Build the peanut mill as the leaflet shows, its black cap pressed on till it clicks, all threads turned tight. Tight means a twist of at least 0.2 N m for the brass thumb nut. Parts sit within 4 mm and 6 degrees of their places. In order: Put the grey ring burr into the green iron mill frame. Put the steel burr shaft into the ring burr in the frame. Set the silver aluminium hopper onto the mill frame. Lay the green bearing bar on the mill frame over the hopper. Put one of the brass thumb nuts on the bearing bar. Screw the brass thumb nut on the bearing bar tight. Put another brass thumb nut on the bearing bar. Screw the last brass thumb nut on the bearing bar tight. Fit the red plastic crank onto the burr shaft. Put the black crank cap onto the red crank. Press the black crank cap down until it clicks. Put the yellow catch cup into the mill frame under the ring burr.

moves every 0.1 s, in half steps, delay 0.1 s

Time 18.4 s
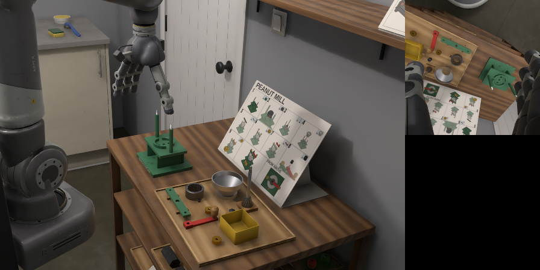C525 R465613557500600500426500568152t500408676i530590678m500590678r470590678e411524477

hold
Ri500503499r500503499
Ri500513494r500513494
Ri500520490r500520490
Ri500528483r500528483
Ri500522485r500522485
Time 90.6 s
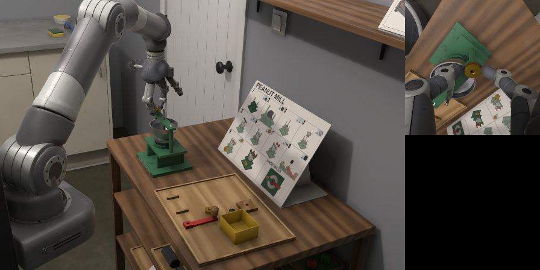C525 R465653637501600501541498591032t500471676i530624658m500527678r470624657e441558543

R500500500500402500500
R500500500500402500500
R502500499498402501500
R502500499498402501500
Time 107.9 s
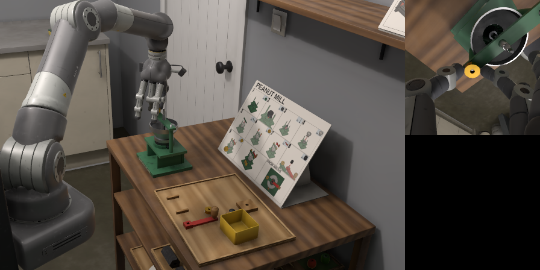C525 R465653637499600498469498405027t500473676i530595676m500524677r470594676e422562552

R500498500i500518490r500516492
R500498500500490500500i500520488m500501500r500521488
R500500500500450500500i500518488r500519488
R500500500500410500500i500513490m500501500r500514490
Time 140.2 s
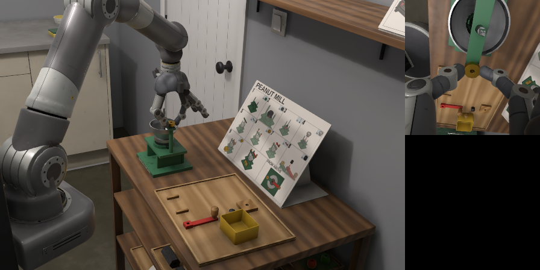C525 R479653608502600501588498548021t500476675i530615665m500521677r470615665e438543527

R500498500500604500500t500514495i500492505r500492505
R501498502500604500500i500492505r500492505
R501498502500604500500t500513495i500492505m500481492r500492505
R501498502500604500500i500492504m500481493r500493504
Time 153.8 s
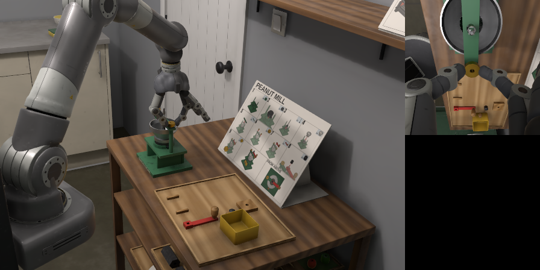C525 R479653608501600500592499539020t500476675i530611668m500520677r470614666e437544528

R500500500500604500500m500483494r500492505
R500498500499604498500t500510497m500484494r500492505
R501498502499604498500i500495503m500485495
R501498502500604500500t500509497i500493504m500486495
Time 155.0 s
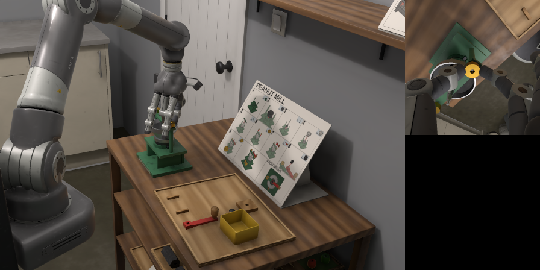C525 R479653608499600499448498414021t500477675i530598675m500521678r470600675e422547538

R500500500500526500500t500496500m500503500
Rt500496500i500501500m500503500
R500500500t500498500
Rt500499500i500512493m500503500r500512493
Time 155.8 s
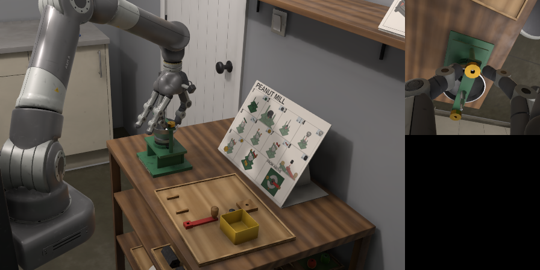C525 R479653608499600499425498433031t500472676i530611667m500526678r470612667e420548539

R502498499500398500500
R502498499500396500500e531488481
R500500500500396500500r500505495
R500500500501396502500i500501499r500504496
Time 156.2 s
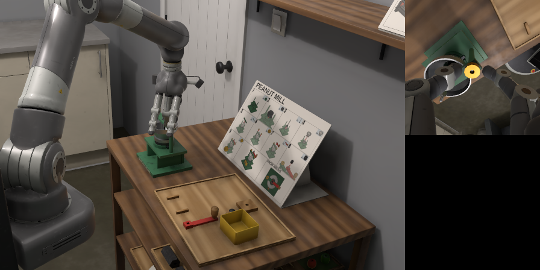C525 R480653608500600498488498401033t500471676i530624658m500527678r470620661e426546536

R497500500501396502500
R499500498500398500500r500502498
R499500498500398500500
R500500500500396500500
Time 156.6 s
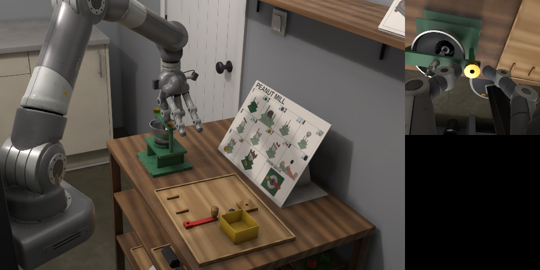C525 R479653608501600499563498422033t500471676i530624657m500527678r470624657e431544532

R500500500500396500500
R500500500500396500500
R500498500500396500500
R502498499498398501500
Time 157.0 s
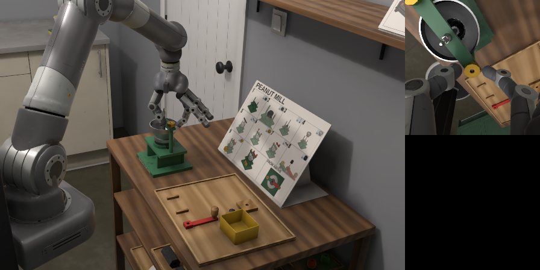C525 R479653608502600500600498492033t500471676i530625657m500527678r470624657e435543529

R502500499498398501500
R500500500501396502500t500504500m500496500
R499500498501396502500t500505500m500494500
R500500497500400500500t500505500
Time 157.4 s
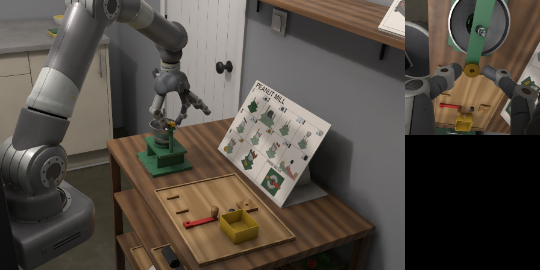C525 R479653608501600501576498565032t500471676i530625657m500526678r470624657e440543526

R500500500500434500500t500503499m500496499
R500500500500480500500t500507498i500495504m500488496r500496503
R500500500500536500500t500510497i500493506m500484494r500493506
R500500500500582500500t500510497i500493506m500484494r500492506
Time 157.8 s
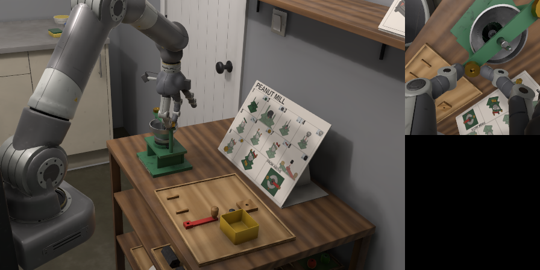C525 R479653608501600502535498594024t500475676i530624657m500522678r470624657e443543524

R498498501500602500500i500492506r500492506
R498498501500604500500t500509497i500492506m500486495r500492506
R500498500500604500500i500492506m500487495r500492505
R500498500500604500500t500508497i500492505r500492505
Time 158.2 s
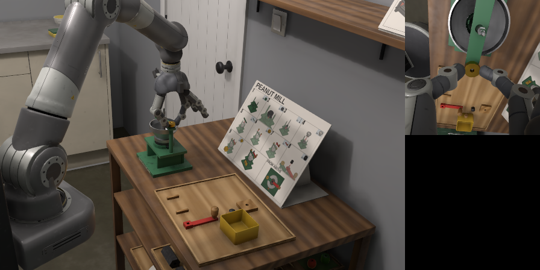C525 R479653608501600501588499548022t500476676i530614665m500521678r470614665e439543527

R500498500500604500500i500492505r500492505
R501498502499604498500i500492505r500493504
R501498502499604498500i500492505r500493504
R501500502502604499500t500509497i500493504r500493504
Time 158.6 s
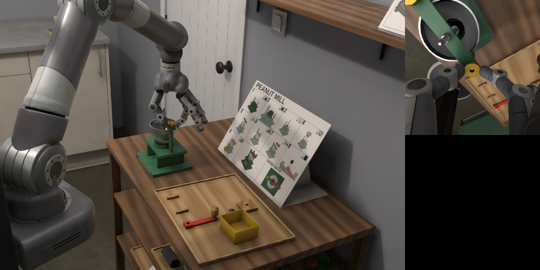C525 R479653608501600499595499470022t500476676i530605671m500521678r470605671e434544530

R501498502502604499500
R501498502500604500500m500486495r500494503
R503500500499604498500
R503498500499604498500
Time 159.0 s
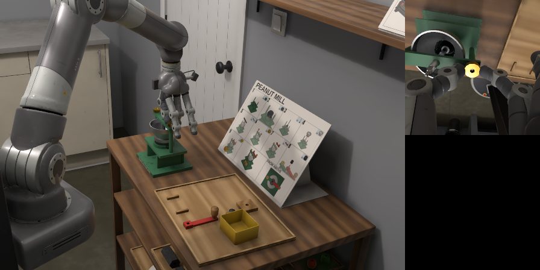C525 R479653608500600499544499410022t500476675i530598675m500521678r470598675e429545533

R503498500500604500500e484508512
R503498500500604500500t500507497i500499500m500489496
R503498498499604498500t500503499m500496499
R503498498499600498500t500499500i500501500m500501500r500501500
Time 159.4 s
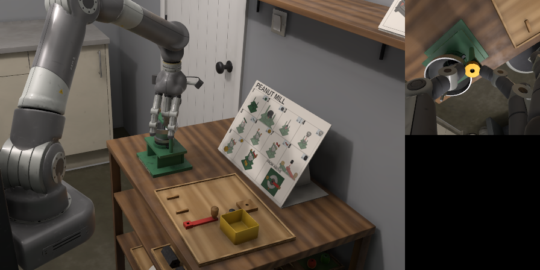C525 R479653608499600498467498406022t500476675i530598675m500521678r470595676e424547537

R503498498500566500500t500498500i500501500m500502500
R502500499500526500500t500496500m500503500
Rt500496500m500503500r500499500
Rr500499500
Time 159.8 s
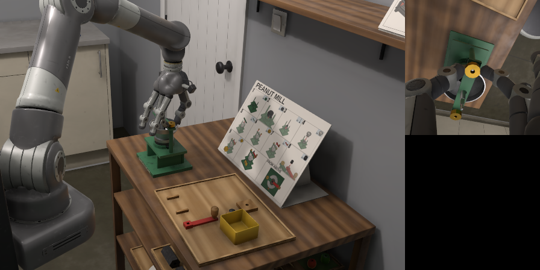C525 R480653608498600499425498433025t500475675i530599675m500523678r470596676e421548539

Ri500513492m500502500r500514492
R500500500i500515491m500502500r500517491
R500500500500494500500t500499500i500516490r500521487
R500500500500460500500i500514490r500516489
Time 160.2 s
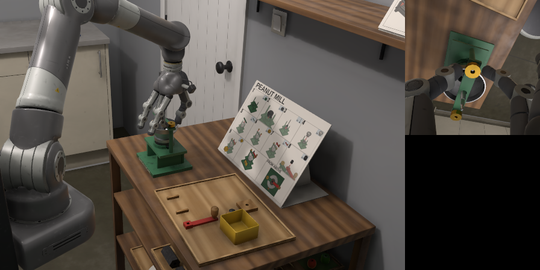C525 R480653608499600499425498434031t500472675i530608670m500526678r470606670e421548539

R500500500500418500500i500510492r500512491
R500500500500400500500r500507494
R498500501500396500500i500504496r500504497
R498500501501396502500i500504496
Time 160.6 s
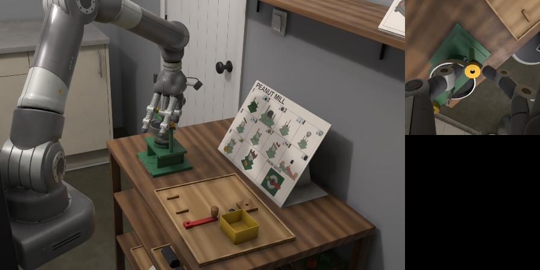C525 R479653608500600498459498409032t500471675i530620661m500527678r470622659e424547537

R499498498501396502500i500505496
R500500497500396500500
R500500500500396500500
R500500500500398500500i500501499
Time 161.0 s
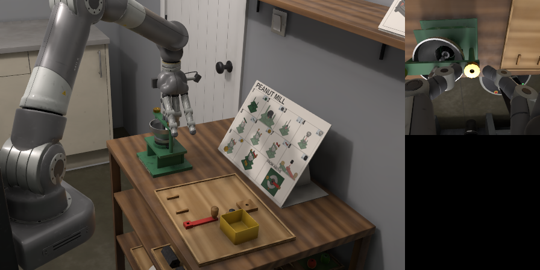C525 R479653608501600499546498411033t500471675i530623658m500527678r470625657e429545533

R502500499500398500500
R499500498500396500500
R500500500500396500500
R500498500500396500500
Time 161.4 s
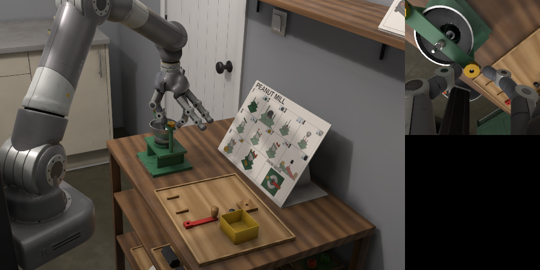C525 R479653608502600500596498472033t500471675i530625657m500527678r470625657e434544530

R500498500498396501500
R499500498498398501500
R500500500501398502500t500503500m500496500
R502498499501396502500t500504500m500495500
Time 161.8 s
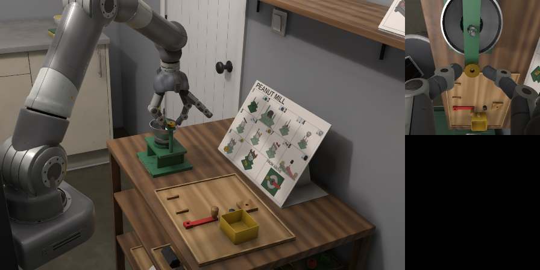C525 R479653608502600500587498549033t500471675i530625657m500527678r470625657e438543527

R502500499500402500500m500495500
R500502500500436500500t500504501m500496500
R500500500t500502499m500494498
R499500498500534500500t500509497i500495504m500484494r500497503
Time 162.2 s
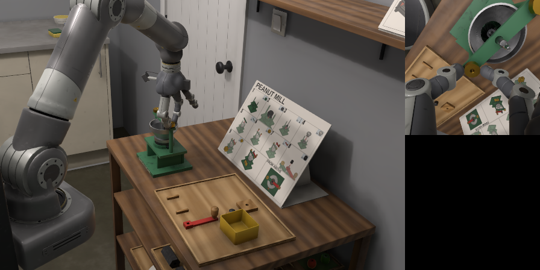C525 R479653608501600502537498593025t500474676i530625657m500523678r470625657e443543525

R500500500500582500500t500516494i500493506m500474489r500493506
R500498500500602500500t500513495i500493506m500477491r500492506
R499498498500604500500t500514495i500492506r500492506
R499498498500604500500t500512496i500492506m500480493r500492506
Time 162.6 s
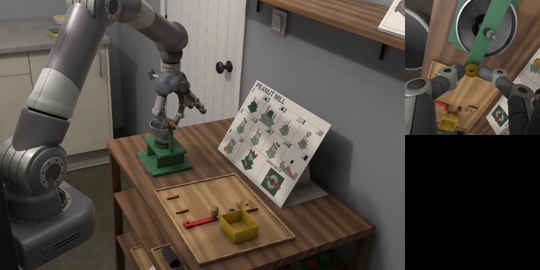C525 R479653608501600501569498572021t500476675i530620661m500520678r470620661e440543526

R498498501500604500500i500492506m500481493r500492505
R498498501500604500500t500511496i500492505m500482493r500492505
R500498500500604500500t500510497i500492505m500483494r500492505e484502512
R500498500499604498500i500493504m500484494r500492505
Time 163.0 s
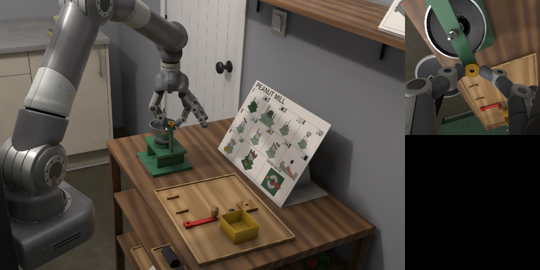C525 R479653608501600500599499490021t500476675i530610669m500520678r470609669e435544529

R500498500499604498500t500509497i500492504m500485494r500492505
R500500500500604500500m500486495r500493504
R501500502500604500500t500509497i500494503
R501498502500604500500i500494503r500497501
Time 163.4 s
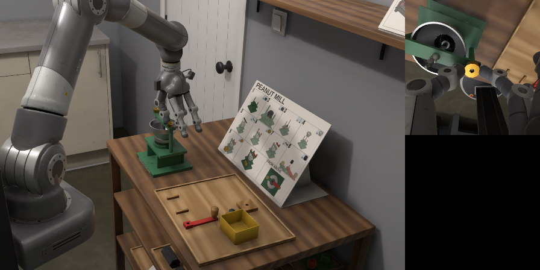C525 R479653608501600498562498421021t500476675i530600674m500520678r470600674e431545532

R501498502499604498500t500508497m500487495
R500498500499604498500i500497501r500498501
R503500500502604499500t500506498m500489496r500498501
R503498500502604499500t500502500i500501500m500496499r500499500
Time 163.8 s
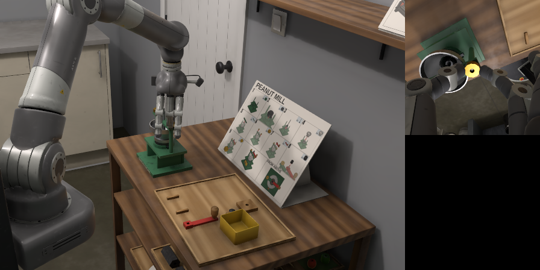C525 R479653608499600498486498401022t500476675i530595676m500521678r470597676e425546536

R502498499499598498500t500499500m500501500r500501500
R502500499499566498500t500498500m500502500
R500500500500522500500t500496500m500502500
R500500500500462500500t500496500m500503500
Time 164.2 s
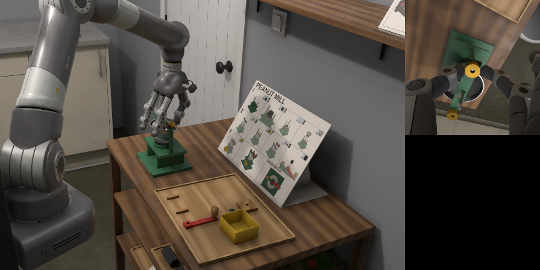C525 R479653608499600499427499432025t500475675i530596676m500523679r470597676e420548539

R500500500500412500500t500498500
R500500500498392501500t500499500i500507496m500503500r500506496
R500500500498388501500i500515491r500514492
R500500500501390502500t500499500i500517490r500516490
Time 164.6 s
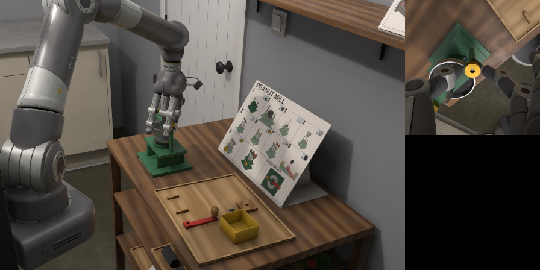C525 R479653608500600498471498404031t500472676i530597676m500526679r470598675e424547537

R499498498501392502500i500516489r500516489
R499498498500394500500i500515489r500512491
R500500500500394500500i500511491r500511491
R500500500501394502500i500507494
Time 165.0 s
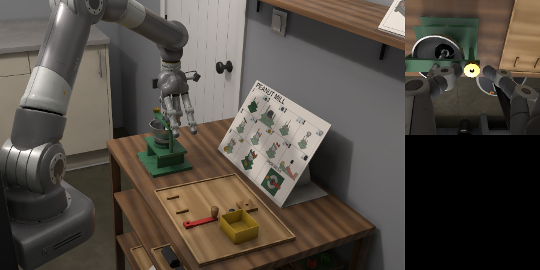C525 R479653608501600498543498410033t500471676i530615665m500527679r470615665e429545533

R500500500501394502500i500503497
R500500497500394500500r500502498
R499500498500394500500i500501499e528496480
R500500500500396500500
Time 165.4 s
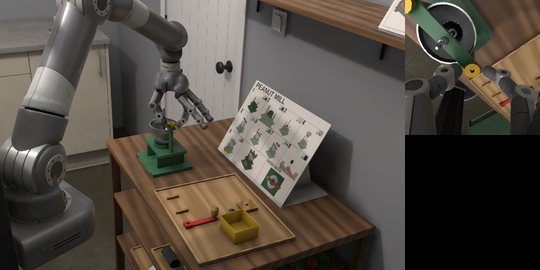C525 R479653608502600499595498470033t500471676i530624657m500527679r470624658e434544530

R502498499500398500500
R500500500501398502500
R500500500501400502500
R502502499500410500500
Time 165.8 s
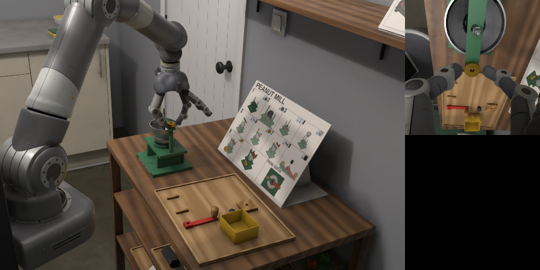C525 R479653608502600501582498557033t500471676i530624657m500527679r470624657e440543526

R500504500500446500500
R498508501t500505500m500494499
R500506500t500510500
Rm500494499
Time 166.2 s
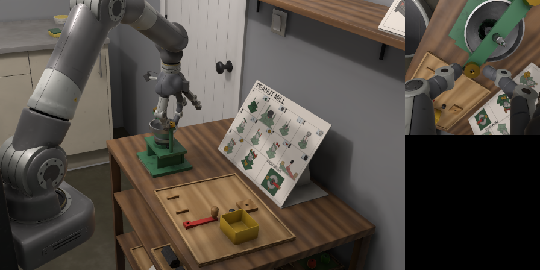C525 R479654608501600502551498586031t500472676i530624657m500526679r470624657e443544525

Rt500499500m500495500
R500500500500500500500t500505498i500499501m500492497r500499501
Rt500514494i500496504m500477491r500495504
Rt500524490i500493506m500466483r500493506
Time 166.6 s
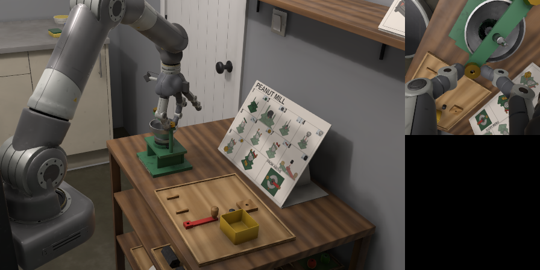C525 R479654608501600502551498586024t500475676i530624657m500523678r470624657e443544525

Rt500526489i500492506m500464482r500492506
Ri500492506m500464482r500492506
Ri500492506r500492506
Ri500492505r500492505
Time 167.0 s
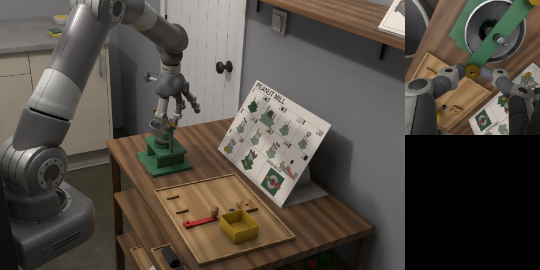C525 R479655608501600502551498586019t500478675i530616664m500520677r470616664e443544525

Ri500492505r500492505
Ri500492505r500492505
R500498500500504500500i500492505r500492505
R500498500500514500500i500492505r500492504
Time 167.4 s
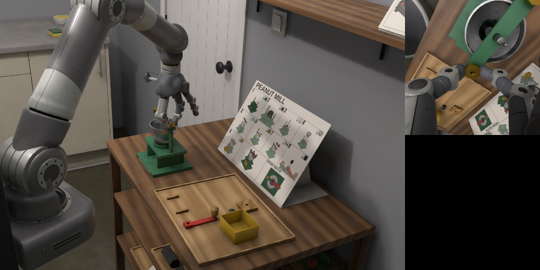C525 R479655608501600502551498586019t500478675i530607670m500520677r470606670e443544525

R500498500500526500500i500491504r500492504
R500498500500532500500r500493503
R500498500500532500500
R500498500500532500500
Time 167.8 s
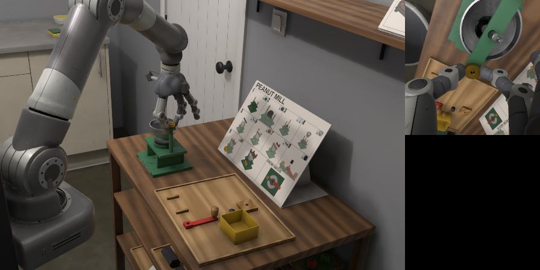C525 R479655608501600502565498576019t500478675i530596675m500520677r470597675e442544525

R500498500500534500500
R500498500500534500500
R500498500500532500500
R500498500500532500500
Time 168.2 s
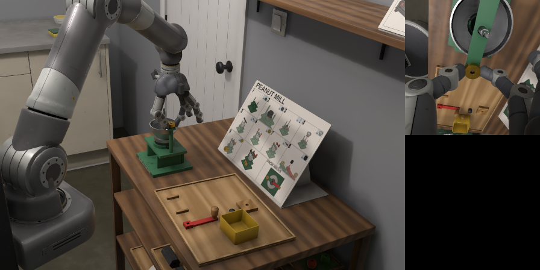C525 R479655608501600501582498558019t500478675i530595676m500520677r470595676e440543526

R500498500500532500500
R500498500500532500500
R502498499500532500500
R502498499500532500500
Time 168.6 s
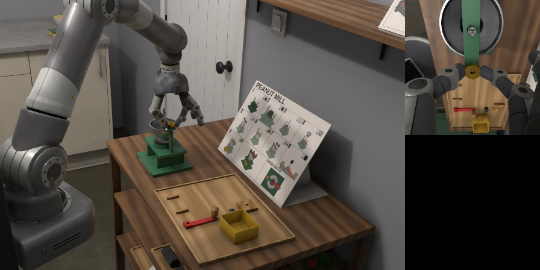C525 R479655608502600501593498536019t500478675i530595676m500521677r470595676e438543527

R501498502500532500500
R501498502500534500500
R502498499500534500500
R502498499500532500500
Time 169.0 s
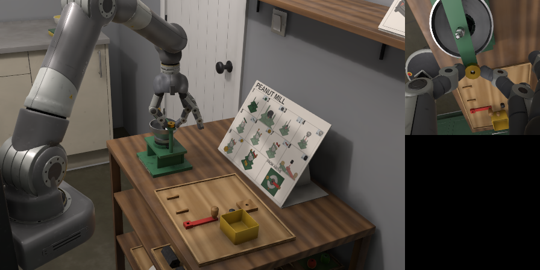C525 R479655608502600501599498515020t500478675i530595676m500521677r470595676e437544528

R501498502500530500500
R501498502500518500500
hold
hold
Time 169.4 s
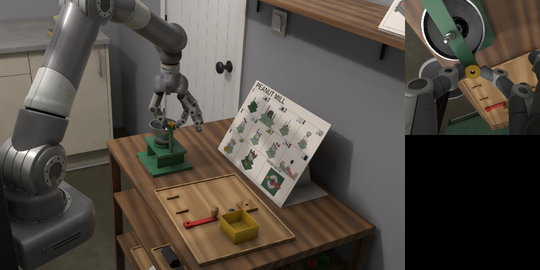C525 R479655608502600500600498492020t500478675i530595676m500521677r470595676e435544529

Rt500518493m500473488
Rt500505498m500492497
Rt500499500m500501500
Rt500498500m500502500
Rt500497500m500503500
Rt500496500i500502499m500504500r500502499
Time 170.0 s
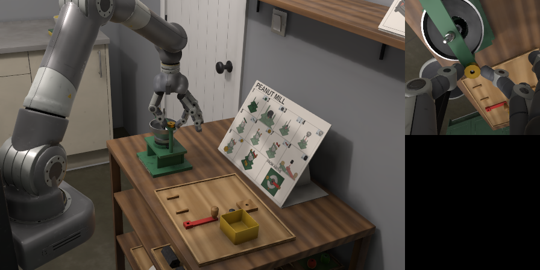C525 R479654608502600500600498492025t500475676i530595676m500523678r470595676e435544529

Rt500496500i500514493m500504500r500514493
Ri500517491r500517491
Ri500520488r500520488
Ri500517488r500515490
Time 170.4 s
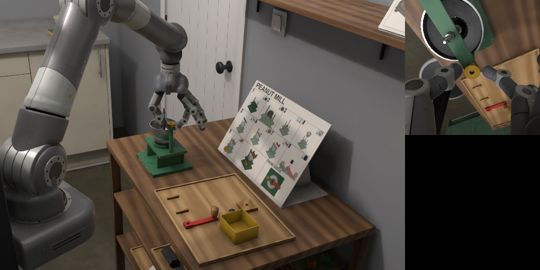C525 R479654608502600500600498492032t500471676i530606670m500527678r470606670e435544529

Ri500512491r500512491
Ri500507494r500508494
hold
Ri500502498
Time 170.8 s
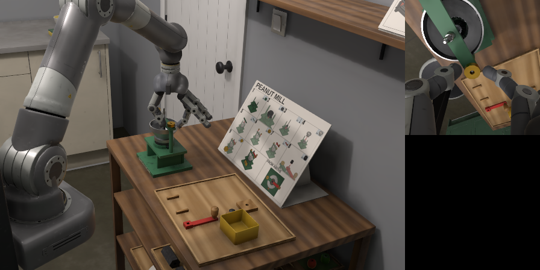C525 R479654608502600500600498492034t500470676i530623659m500527678r470622659e435544529

Rr500501499
hold
R500494500
R500490500500492500500
R500494500500456500500
R502498499500420500500
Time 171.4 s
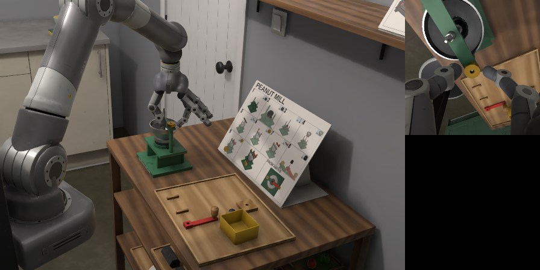C525 R479653608502600500600498495034t500470676i530624657m500527678r470625657e435544529

R502500499500404500500
R499500498500402500500
R499500498500404500500
R500500500500414500500
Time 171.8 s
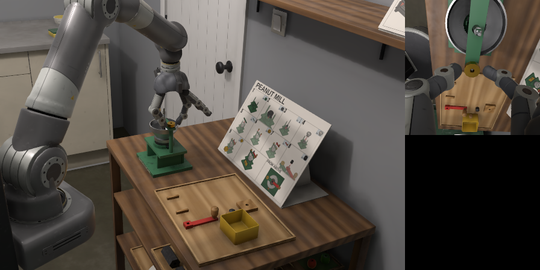C525 R479653608502600501581498559034t500470676i530624657m500527678r470625657e439543526

R502500499500450500500
hold
hold
R500500500500500500500
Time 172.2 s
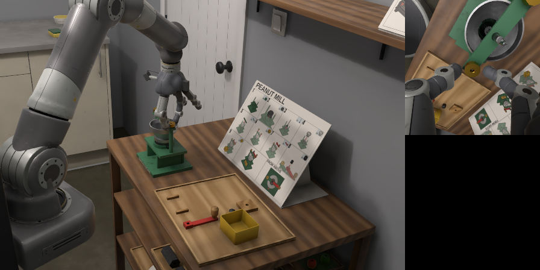C525 R479653608501600502551498586034t500470676i530624657m500527678r470625657e442543525

R501504502
R501508502
R500506500
hold
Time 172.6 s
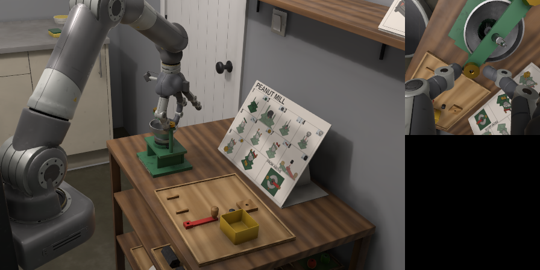C525 R479654608501600502551498586034t500470676i530624657m500527678r470625657e442544525

hold
Rt500504500m500496500
Rt500511500m500489500
Rt500506498i500498502m500491497r500498502
Rt500502500i500501500m500498500r500500499
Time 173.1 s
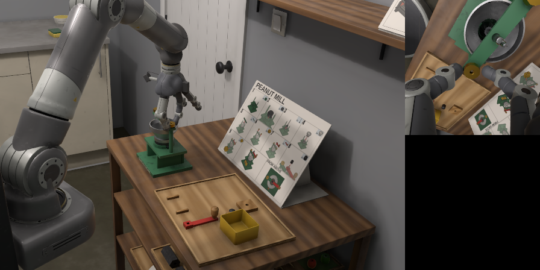C525 R479654608501600502551498586030t500472676i530624657m500526678r470625657e442544525

Rt500506498i500499501m500492497r500499501
Rt500516495i500495504m500478492r500496504
Rt500525490i500492507m500465484r500492506
Rt500525489i500492506m500464482
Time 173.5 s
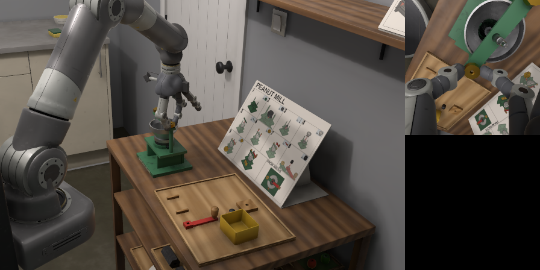C525 R479654608501600502551498586020t500477676i530621660m500520677r470624658e442544525

Rt500525489i500494504r500491507
Ri500494504r500495503
Ri500492505r500498502
Ri500492505
